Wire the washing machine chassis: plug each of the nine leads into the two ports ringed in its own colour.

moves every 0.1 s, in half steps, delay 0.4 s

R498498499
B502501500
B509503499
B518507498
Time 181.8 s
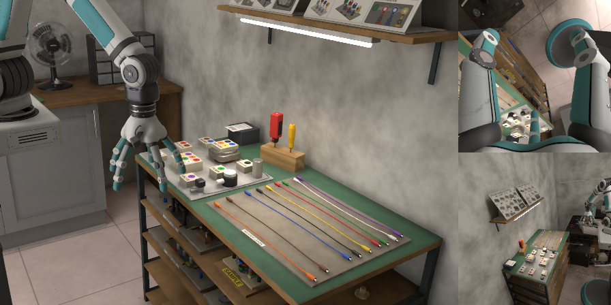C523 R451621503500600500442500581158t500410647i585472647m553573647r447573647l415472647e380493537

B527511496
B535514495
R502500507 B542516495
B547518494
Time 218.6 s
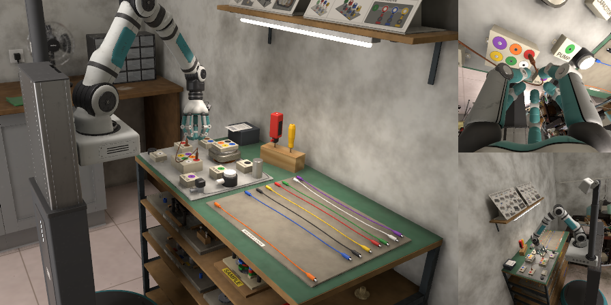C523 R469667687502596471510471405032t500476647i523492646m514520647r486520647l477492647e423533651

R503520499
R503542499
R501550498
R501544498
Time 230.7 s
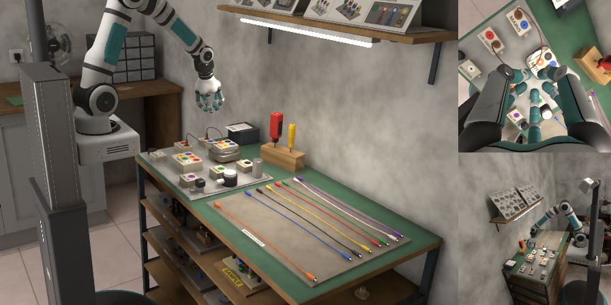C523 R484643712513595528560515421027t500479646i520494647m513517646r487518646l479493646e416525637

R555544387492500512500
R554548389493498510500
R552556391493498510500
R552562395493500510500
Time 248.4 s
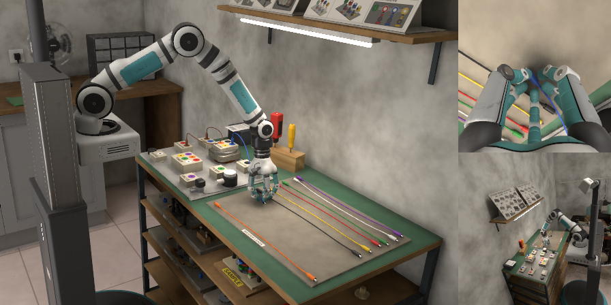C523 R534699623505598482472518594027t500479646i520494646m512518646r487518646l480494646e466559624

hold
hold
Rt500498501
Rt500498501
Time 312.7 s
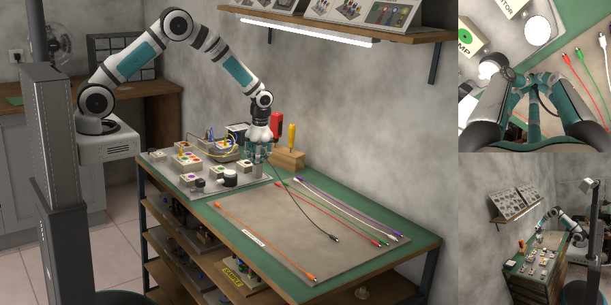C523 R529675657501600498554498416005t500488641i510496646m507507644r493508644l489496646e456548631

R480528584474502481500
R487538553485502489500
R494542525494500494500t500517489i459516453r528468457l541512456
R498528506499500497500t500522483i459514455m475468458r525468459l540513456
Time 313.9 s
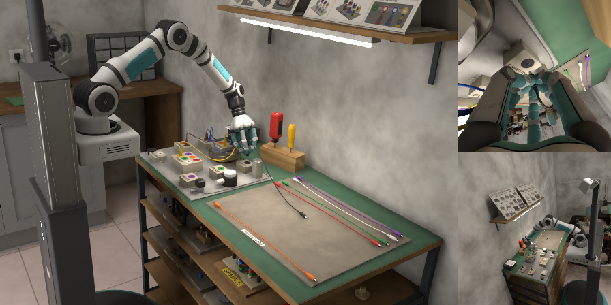C523 R522681691525588459545452425005t500489641i510496646m507507644r493508644l489496646e448561663

hold
R501504496
R502512494498500499500
R501518496
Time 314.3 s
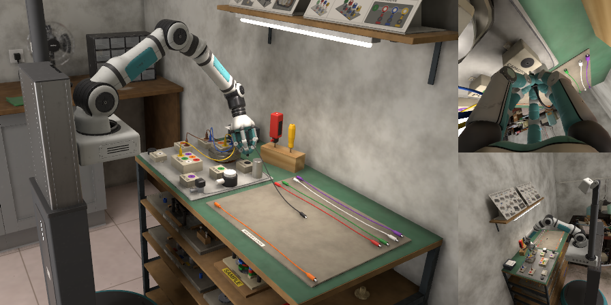C523 R522681691525588459545452425005t500489641i510496646m507507644r493508644l489496646e448561663

R501518498
R499516497
R499512496
R499510497
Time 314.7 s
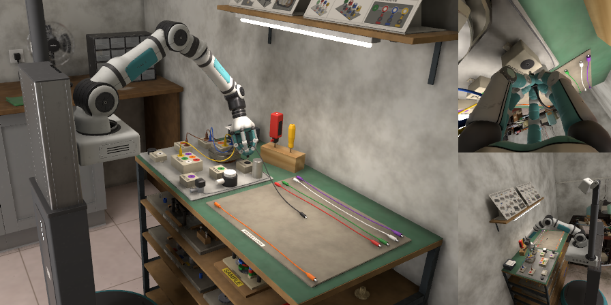C523 R522683690525587458545451425005t500489641i510496646m507507644r493508644l489496646e449562663

R499510497
R499512497
R499518496
R500524494
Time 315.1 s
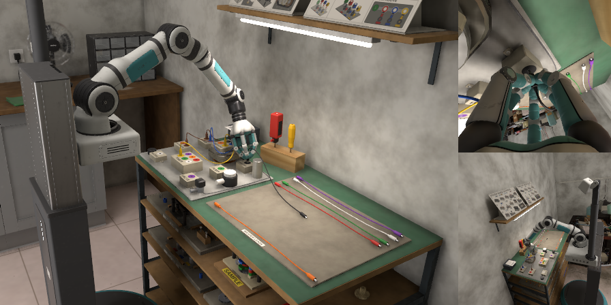C523 R523687690525587458545451425005t500489641i510496646m507507644r493508644l489496646e450565664

R502526492
R501532490
R502530488
R502530488
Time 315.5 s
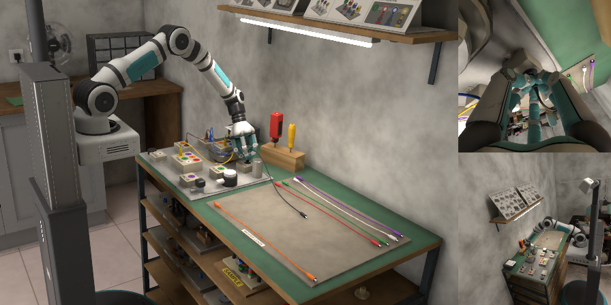C523 R522688691525587458545451425005t500489640i510496645m507507644r493508644l489497645e450566665

R504528489
R501516490t500520485i459514456m474467458l541510457
R500504494
R500502494
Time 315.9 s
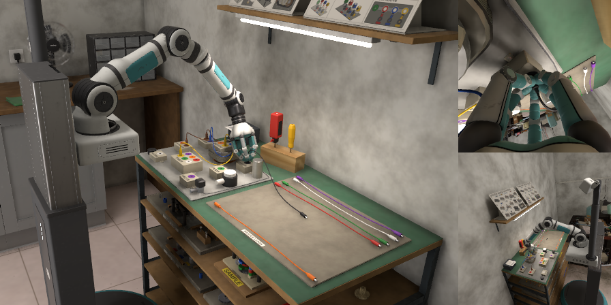C523 R522690691526587459544451425005t500490639i509496645m507507644r494509644l489499645e451567665

hold
hold
R500498494
R500496494
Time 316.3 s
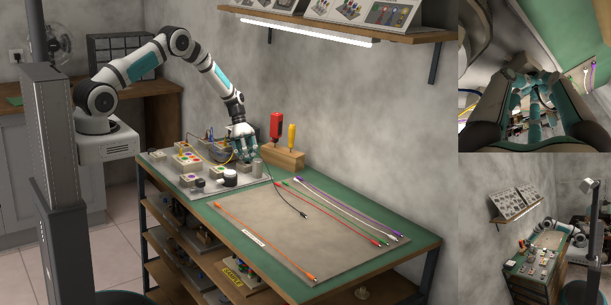C523 R523690691525587458545451425005t500489640i509496645m507507644r494509644l489498645e451567665

R500496494
hold
hold
R500496494t500519487i462514462m476470464r523469464l538511463
Rt500508496i478508482m485484483r513482483l522506482
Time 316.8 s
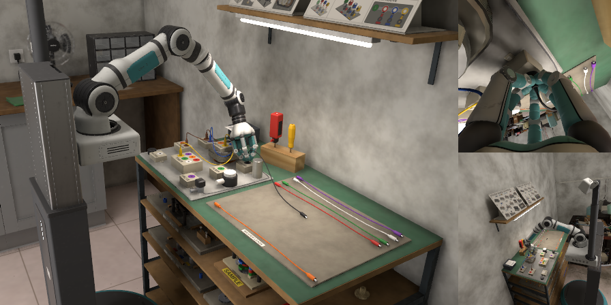C523 R523689691525587458545451425005t500489640i509496645m507507644r494509644l489498645e451566665

Rt500495504i501501498m499503499r499501499l500499498
Rt500490506i511498501m505511502r494509502l491496501
Rt500489506i512498501m506512502r493510502l490496501
Rt500490505i512498502m506511502r494510502l490496502
Rt500496502i505499501m503504501r497504501l496498501
Ri500500501m500500501r500500501
R498498499i498500500m499498500r501499500l501500500
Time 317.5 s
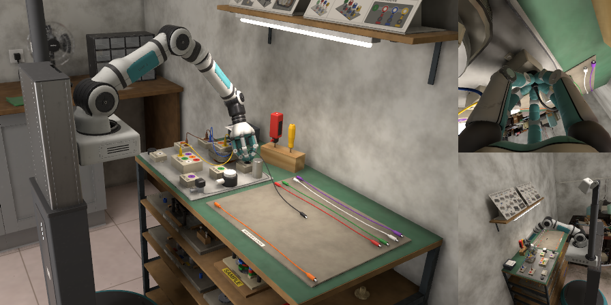C523 R522689690525587458545451425012t500485643i512495645m509510645r492511645l487496645e451566665

R496492501t500497501r501499500
R496478499
R500454494t500499500
R513440473499496502500t500502499
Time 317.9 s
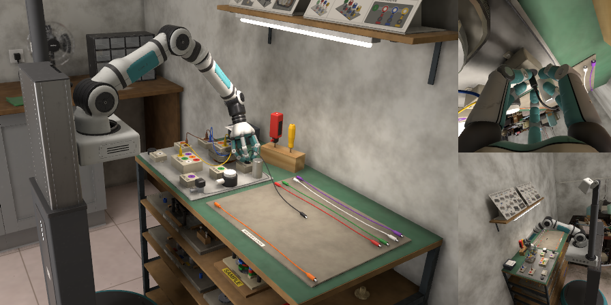C523 R523689690525587458545451425029t500479647i522493647m514519647r486519647l479493646e451566665

R528440438498486508500
R541454410495470517500
R547468398492450527500t500507497
R548482389487436534500t500519494
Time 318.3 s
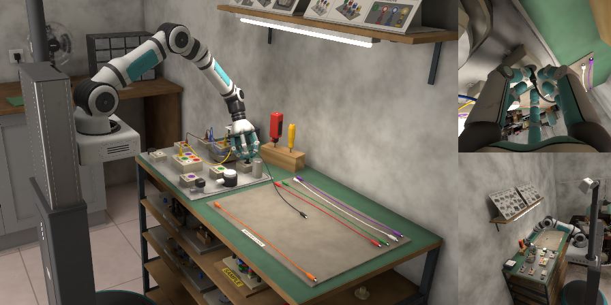C523 R522684690525587458545451425029t500476648i521493647m513517647r487518647l479493646e449563664

R544492407487430534500t500504498
R538498420488428532500
R534498427490428532500t500499501
R533498429490428532500t500499501
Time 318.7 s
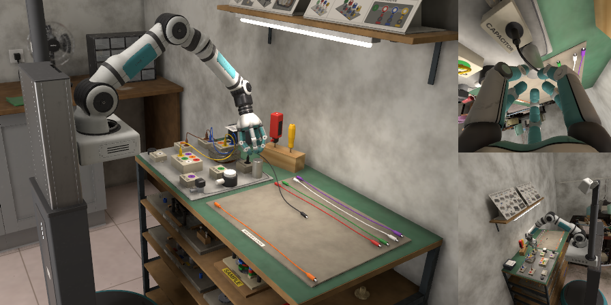C523 R530675675524589461565455439030t500475648i521493647m513517647r487518647l479493646e451554653

R533498431490428530500
R532500433493428529500
R530498432493428529500
R529498434491426529500
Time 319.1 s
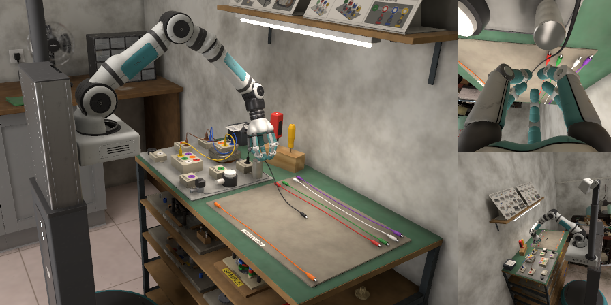C523 R538674657521591465595472484027t500479646i521493647m513517647r487518647l479493646e455552643

R531498434493426527500
R531498434494426525500
R532498433495426523500
R530498432495424523500
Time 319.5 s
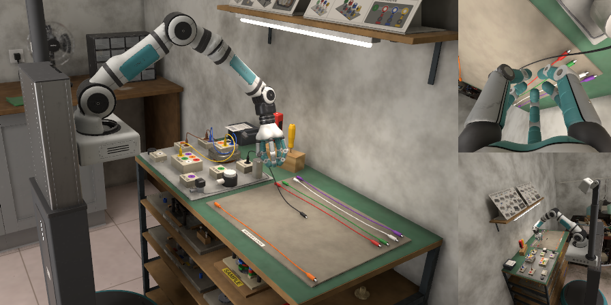C523 R545674643517594470593494536027t500479647i521493647m513517647r487518647l479493646e459552635

R531498430497424524500
R534500427497424522500
R535506423498424520500
R536516419498424520500
